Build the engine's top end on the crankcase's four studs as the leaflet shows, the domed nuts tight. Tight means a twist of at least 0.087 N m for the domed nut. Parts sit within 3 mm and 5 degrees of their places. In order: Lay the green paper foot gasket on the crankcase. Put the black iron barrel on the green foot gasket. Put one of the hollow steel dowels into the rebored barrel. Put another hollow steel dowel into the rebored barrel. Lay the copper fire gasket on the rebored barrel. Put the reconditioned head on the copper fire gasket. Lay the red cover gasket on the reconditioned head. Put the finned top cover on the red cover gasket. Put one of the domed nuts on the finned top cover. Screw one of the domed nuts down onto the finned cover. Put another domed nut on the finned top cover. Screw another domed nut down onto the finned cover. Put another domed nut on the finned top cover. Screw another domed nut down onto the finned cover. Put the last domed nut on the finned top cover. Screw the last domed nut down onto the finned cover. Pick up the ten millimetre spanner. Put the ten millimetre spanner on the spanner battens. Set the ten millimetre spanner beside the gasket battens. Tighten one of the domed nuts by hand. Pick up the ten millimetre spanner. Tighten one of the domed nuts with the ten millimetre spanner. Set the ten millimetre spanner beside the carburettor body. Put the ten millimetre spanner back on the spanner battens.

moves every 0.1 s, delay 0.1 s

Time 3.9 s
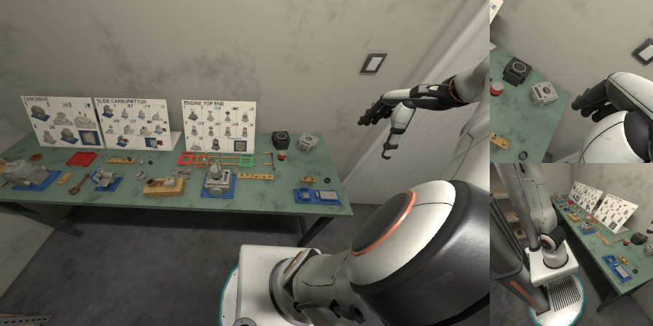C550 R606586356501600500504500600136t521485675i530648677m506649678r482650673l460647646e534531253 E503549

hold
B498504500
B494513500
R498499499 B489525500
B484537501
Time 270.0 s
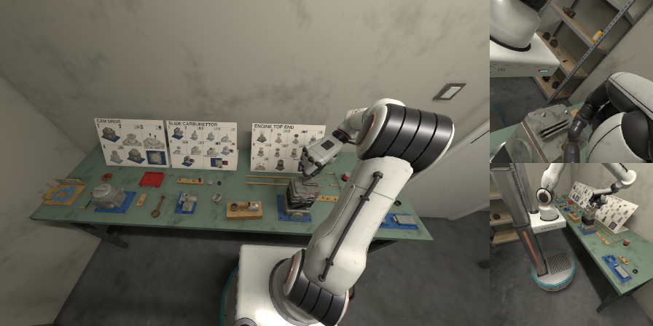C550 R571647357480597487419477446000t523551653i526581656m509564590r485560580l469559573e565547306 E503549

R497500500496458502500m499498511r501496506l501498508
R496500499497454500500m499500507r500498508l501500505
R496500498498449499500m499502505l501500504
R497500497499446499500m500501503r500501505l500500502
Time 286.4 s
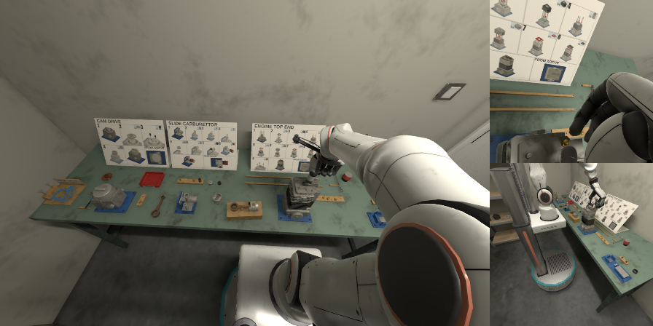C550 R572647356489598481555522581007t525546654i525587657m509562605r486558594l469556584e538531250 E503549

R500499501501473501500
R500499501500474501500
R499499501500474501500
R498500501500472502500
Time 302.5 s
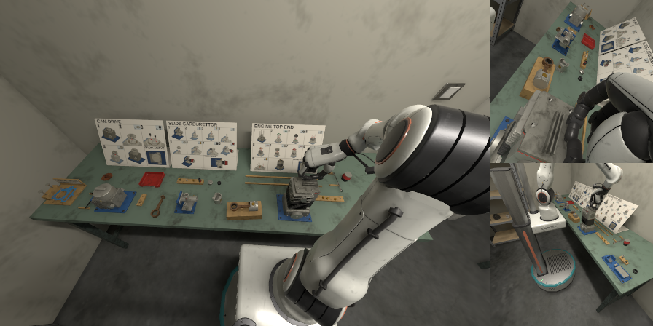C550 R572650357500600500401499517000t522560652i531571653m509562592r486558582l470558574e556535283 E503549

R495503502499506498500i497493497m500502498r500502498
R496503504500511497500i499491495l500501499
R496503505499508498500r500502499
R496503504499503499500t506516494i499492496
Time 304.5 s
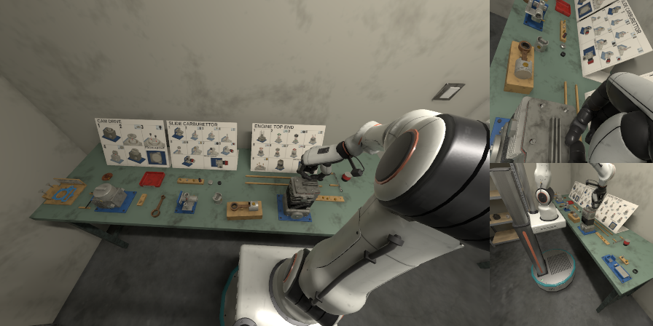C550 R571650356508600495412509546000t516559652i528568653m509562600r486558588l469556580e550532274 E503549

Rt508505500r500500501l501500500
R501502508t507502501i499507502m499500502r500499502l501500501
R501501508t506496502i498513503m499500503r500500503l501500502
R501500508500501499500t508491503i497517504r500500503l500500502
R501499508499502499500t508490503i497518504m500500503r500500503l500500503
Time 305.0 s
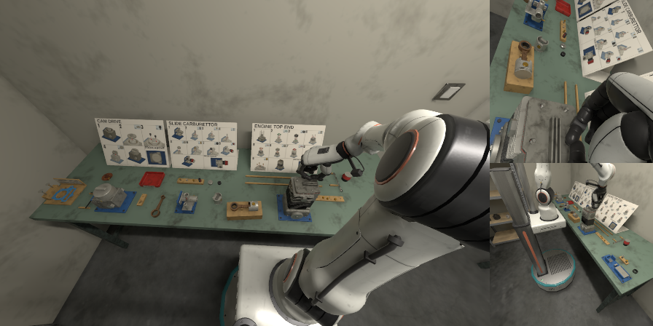C550 R571649356508600495412509546000t517557652i528571653m509562602r486558590l470556582e550532274 E503549

R502500507499503498500t505492502i496516505m500500503
R503501503499504498500t503493501i498510503r500499502l500499502
Ri500501500
Rt499493503i500497500
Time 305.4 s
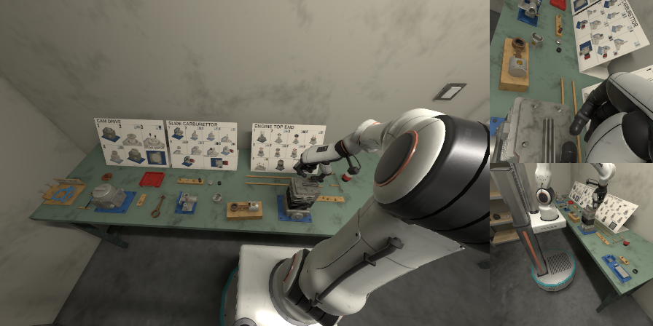C550 R572649357510599494414512550003t526550653i525588657m509562605r486557593l469556585e549532272 E503549

Rt499498501
Rt499502500i500498500l501500500
R499499500
R499497500
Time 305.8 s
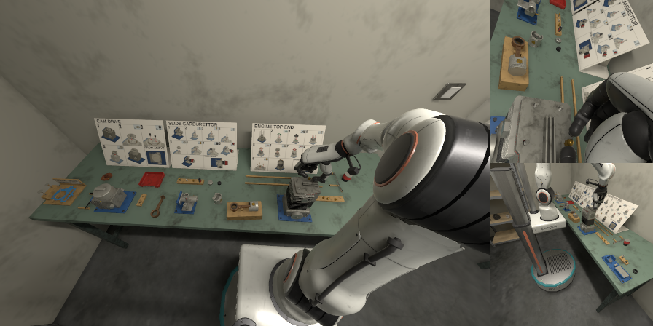C550 R572649357510599494414512550006t525547655i525586657m509561605r486557594l470555585e549532272 E503549

R500496499
R500495499
R500495500500496501500
R500496500502484505500
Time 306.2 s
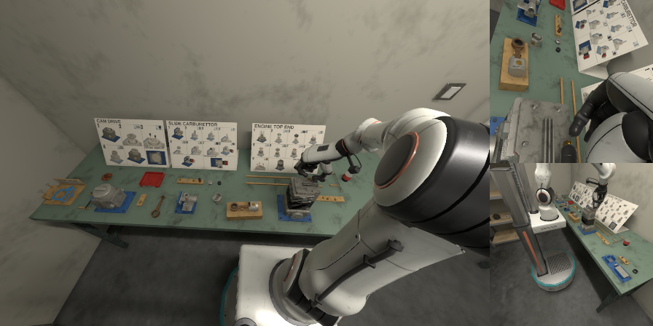C550 R572648357510599494414512550004t525548655i525586657m509561605r486557594l470555585e549532272 E503549

R501499501503472509500
R502502501503466511500
R502503502501466512500
R500502501500479508500
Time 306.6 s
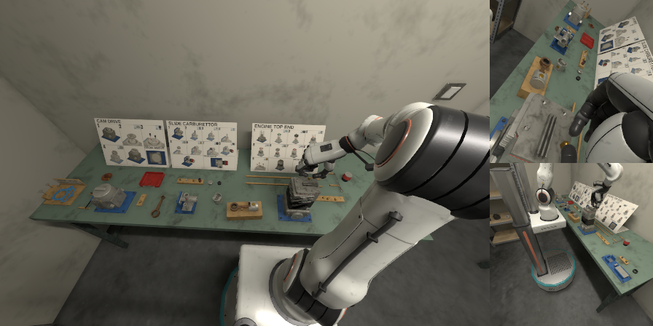C550 R571647358499600501401499510004t525548655i525586657m509561605r486557594l470555585e555534281 E503549

R500501501499493503500
R499500499
hold
hold
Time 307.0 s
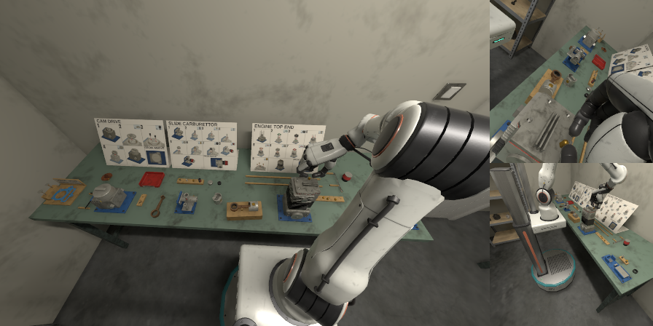C550 R571648358494600500400494498004t525548655i525586657m509561605r486557594l470555585e559537288 E503549

R500502497500498500500
R500504496500496500500
R500504497
R500503498500500500500
R500501498500503500500
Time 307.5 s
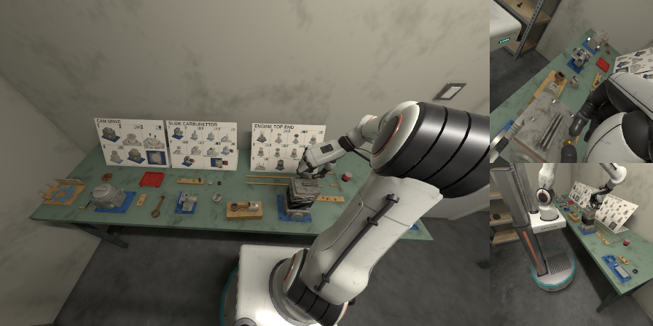C550 R571649358494600500400494494004t525548655i525586657m509561605r486557594l470555585e560537289 E503549

R500500499500505500500
hold
R499499499500501500500
hold
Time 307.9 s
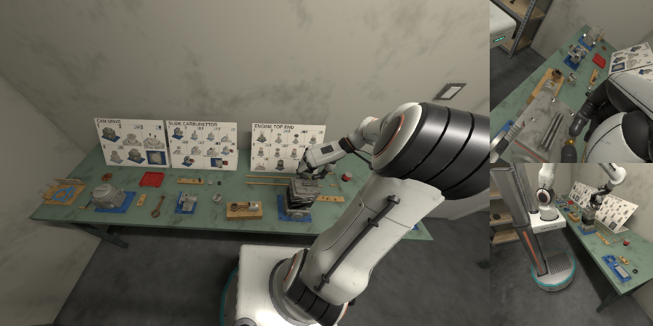C550 R571650357494600500400494499004t525548655i525586657m509561605r486557594l470555585e560537288 E503549

hold
Rt499502500i500496500
Rt500504500i501494500
R500500499500501500500t500504500
Rt500504500i501494499
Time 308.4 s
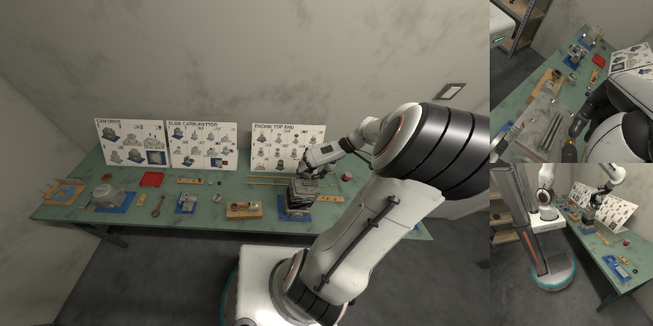C550 R571650357494600500400494499001t524550655i525583658m509561605r486557594l470555585e559537288 E503549

Rt500503499i501494499
R500499500500501500500t500498500i501494500
R500499500500504500500t500502498i500496498l500500499
R501500499500506500500t501510495i501491494m500500496r500501497l500501497
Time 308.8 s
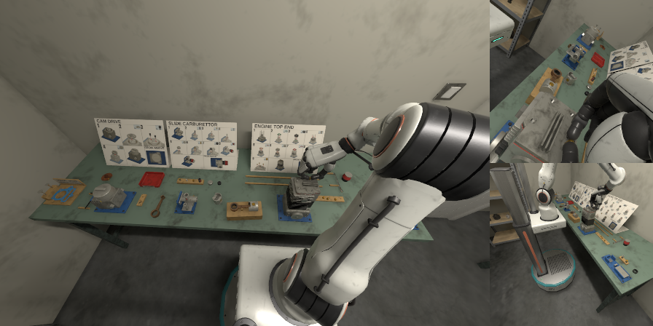C550 R571650357494600500400494501000t525552655i527578658m509561605r486557594l470555585e560537287 E503549

R501500499t502517491i503486489r500500496l501500496
Rt503517491i504484489m500500495r500500496l501501496
Rt503518491i503482489m500500495r500500496l501501496
Rt502514494i501486492r500500496l501501496
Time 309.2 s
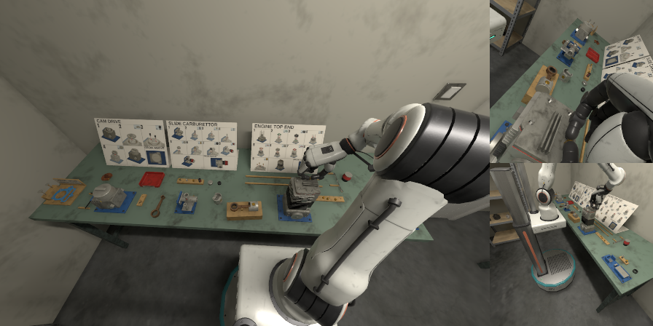C550 R571650358494600500400494506000t525553654i529578657m509561601r486557590l470556581e559537286 E503549

R500499499500501500500t502513494i503487493m500500496r500500496
R500500499500506500500t501508496i501491495m500500496r499501496l500501497
R500500498500510500500t501510495i499490494m500500496r499501496l500501497
R500500499501508500500t502509496i500491495m500500496r499501496l500501497
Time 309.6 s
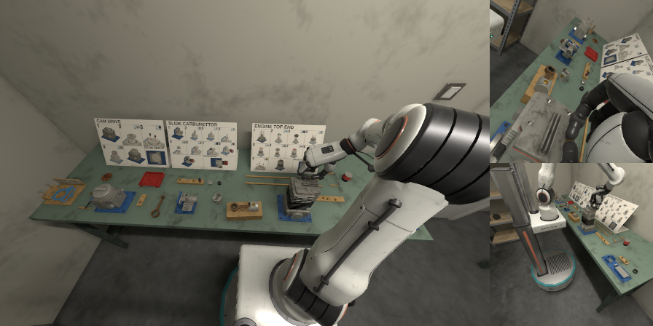C550 R571650358494600500401494510000t524553654i528578657m509562596r486557585l470557577e559536285 E503549

Rt502508496m500500496r500501496l500501497
Rt503510495i502490494m500501497
Rt503509496i502490495m500501497r500502498l500501498
R500500499500501500500t503512494i502488493m500502498
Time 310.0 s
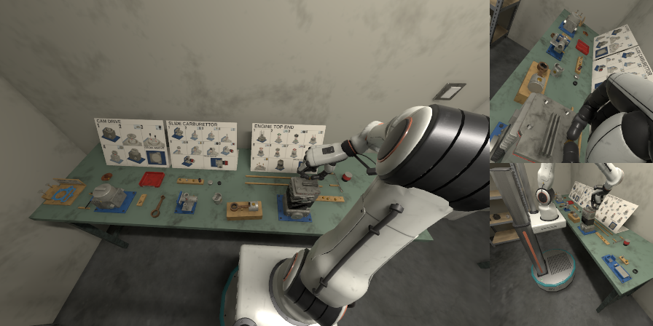C550 R571650358494600501402494517000t524553654i526578657m509562591r486558581l469559573e558536284 E503549

R500500499500506500500t503514494i502486492r499502499
R500500499500510500500t503516493i502485491r499502499
R500500499500508500500t504517492i504483490
Rt503516493i503484491
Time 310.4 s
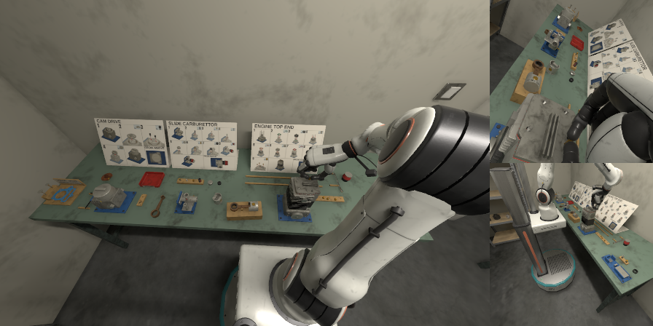C550 R571650358494600501403494524000t524553654i526578657m509564589r486560579l469559572e557535282 E503549

Rt504517491i504483489
Rt504518491i504482489
R500500499500501500500
R500500499500506500500
R500500499500510500500
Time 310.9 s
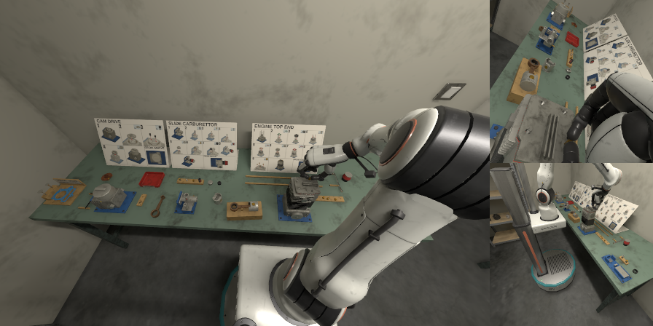C550 R571650358494600502404494528000t523553655i526578657m509564589r485561579l469559572e557535281 E503549

R500500499500508500500
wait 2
Rt504514493i503486492
Rt501505498i501495498
Rt500499500i500501500
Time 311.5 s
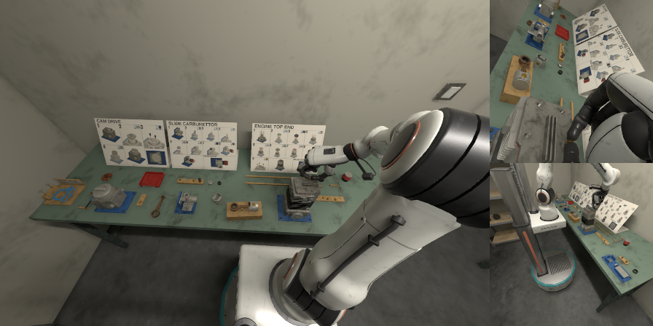C550 R571650357494600502407494537000t523553655i526578657m509564589r485561579l469559572e556534279 E503549

Rt500498500
Rt500497500i499503500
Rt500497500i499503500
Rt500495500i499507500m500499503r500499502l500499502
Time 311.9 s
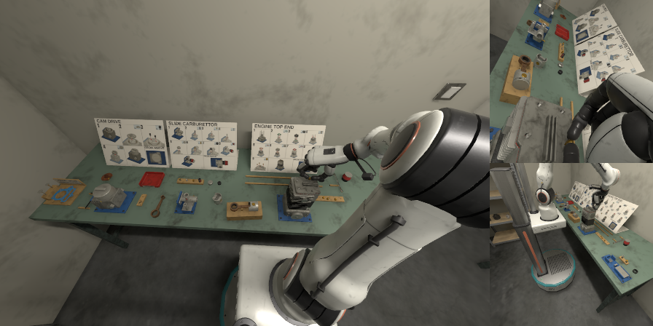C550 R571650357494600502407494537000t523551655i526579657m509564589r485561579l469559572e556534279 E503549

Rt501498500i500505499m500499508
Ri500503499m500497511r500497509l501497507
Rm500498510r500498506l501498504
Rt501500500m500500503l501498508
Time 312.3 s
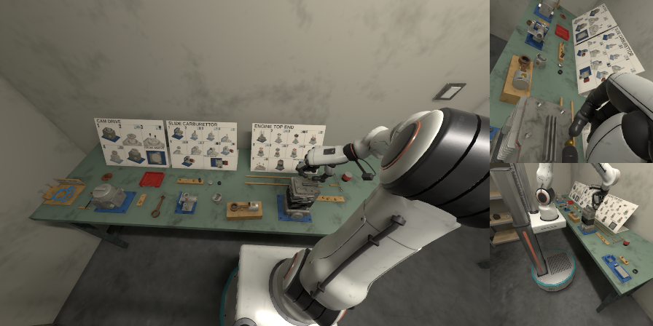C550 R571650357494600502407494537005t523548655i525586657m509562596r486559583l469558575e556534279 E503549

R500500500500501499500m500500503r500498505
R500500500500502499500m500500503l501499506
R500499499500503500500m500500503r500499504l501500503
R500499499501503500500m500501503r500501502
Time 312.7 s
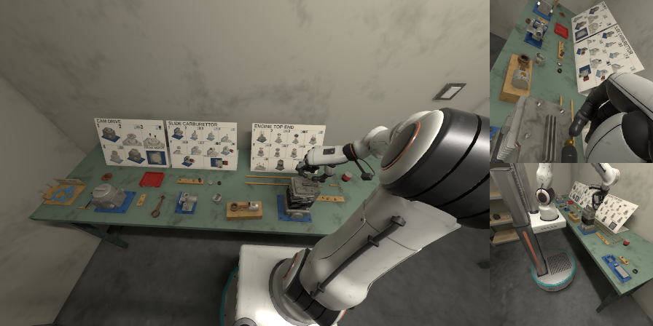C550 R571650358495600502408494538004t524548655i525586657m509561602r486556590l469556583e555534278 E503549

Rr500501502
Rm500501502r500501502
hold
hold
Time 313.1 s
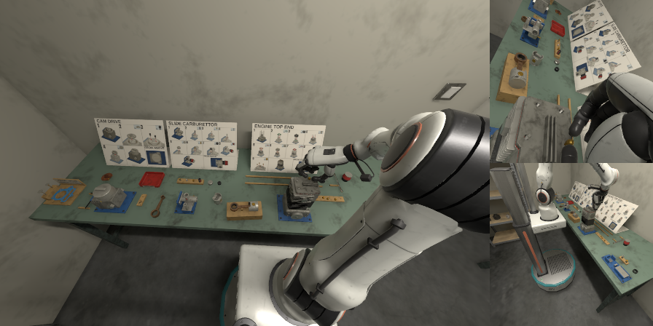C550 R571650358495600503409494541004t524548655i525586657m509562605r486557594l470556584e555533277 E503549

R500498499
R500496499
R500495499500499500500
R500495500500496500500
R499496502500481500500
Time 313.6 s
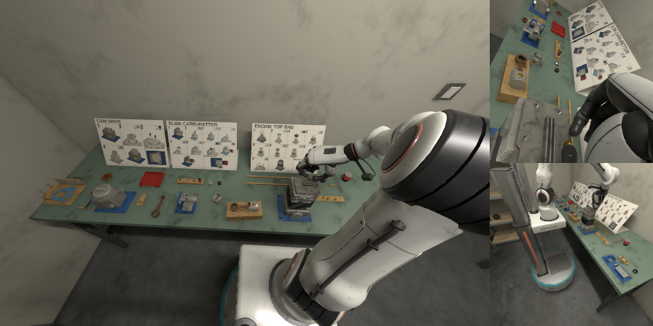C550 R571648357495600503408494539004t524548655i525586657m509562605r486557594l470556584e554533277 E503549

R499498503500468500500
R500501503499476501500
hold
R500500499499499500500
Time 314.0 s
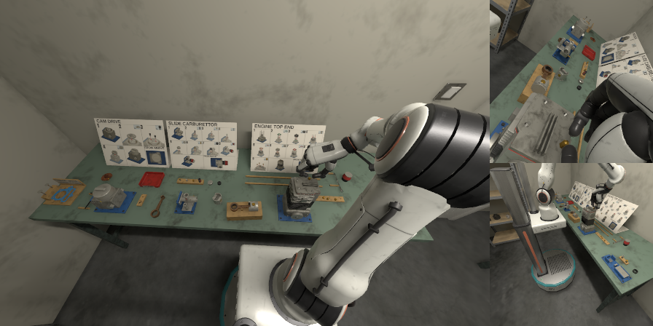C550 R571648358494600501401494509005t524548655i525586657m509562605r486557594l470556584e558536284 E503549

hold
R500499499500499500500
R500501497500495500500
R499503496500491500500
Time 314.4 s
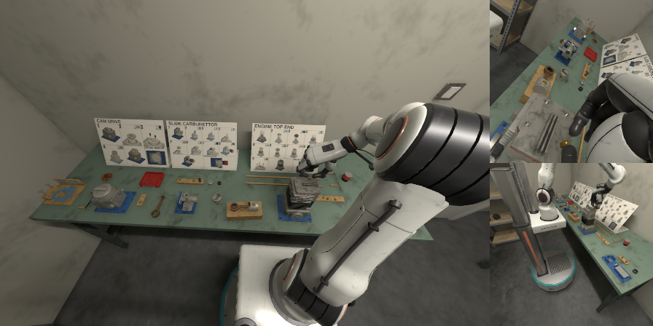C550 R571648358494600501400494507005t524548655i525586657m509562605r486557594l470556584e559536285 E503549

R499504497
R499503499500498500500
R500501499
hold
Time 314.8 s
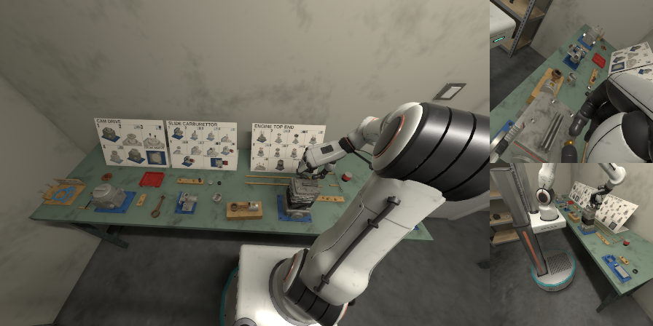C550 R571649357494600500400494499005t524548655i525586657m509562605r486557594l470556584e559537287 E503549

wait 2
Rt500505500i500495500
hold
Ri500495500
R499500499500501500500t500503500i501495500
